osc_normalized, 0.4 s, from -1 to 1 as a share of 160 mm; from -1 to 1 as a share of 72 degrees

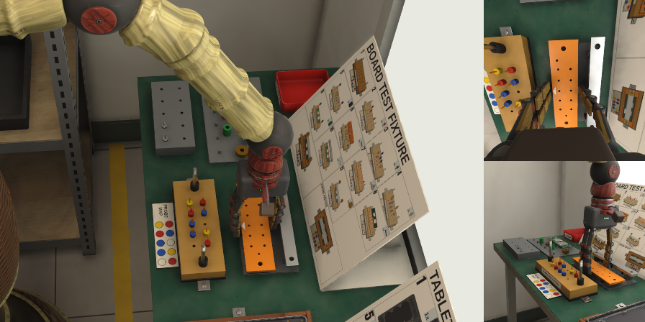R 567 -342 36, -1 1 -100, 85 -53 -1, 64. Camera -51 -949 1386, 41 44 -80, 79 -61 7

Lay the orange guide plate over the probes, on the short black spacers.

[0.001, 0.000, -0.004, 0.000, 0.000, 0.000, 0.32]
